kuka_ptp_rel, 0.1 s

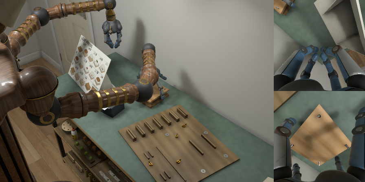R joints 13 76 -84 63 75 -88 -45, 819 -10 54, 0 0 -100, -7 100 0, 195, tips 0 -110 179, 144 0 159, 0 110 179, -142 0 161. L joints 42 95 -89 73 94 -92 35, 821 337 238, 0 0 -100, -100 -8 0, 16, tips 0 18 179, 18 0 179, 0 -18 178, -18 0 179. Torso joints 292. Base. Camera -179 -1156 1193, 49 63 -60, 76 -64 -5

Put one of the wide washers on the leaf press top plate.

R: PTP_REL {A1 0.56, A2 0.64, A3 -0.03, A4 0.86, A5 0.57, A6 -0.48, A7 0.28}
R: SET_thumb({thumb_x 0.0, thumb_y 2.4, thumb_z 0.0})
R: SET_middle({middle_x 0.0, middle_y -2.2, middle_z 0.4})
L: GRIP(16.4)
